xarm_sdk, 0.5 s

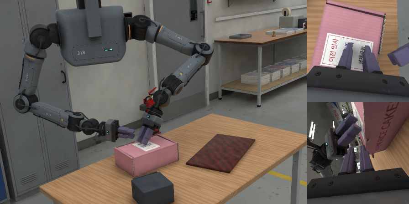R 327 89 891, 56 82 -12, -14 -5 -99, 14. L 408 118 881, 21 -55 -80, -95 -32 -3, 27. Base. Camera 1869 -246 1502, -92 27 -28, 30 95 -6
right.set_servo_cartesian([327.2, 89.0, 890.6, -97.1, 5.2, -34.9])
right.set_gripper_position(128)
left.set_servo_cartesian([407.6, 117.8, 881.3, -177.9, -36.4, -72.3])
left.set_gripper_position(244)
base.move(0.0, 0.0, 0.0)

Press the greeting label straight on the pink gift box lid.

right.set_servo_cartesian([321.4, 55.6, 934.7, -97.1, 5.2, -34.9])
right.set_gripper_position(490)
left.set_servo_cartesian([392.2, 131.6, 936.7, -177.9, -36.5, -72.2])
left.set_gripper_position(605)
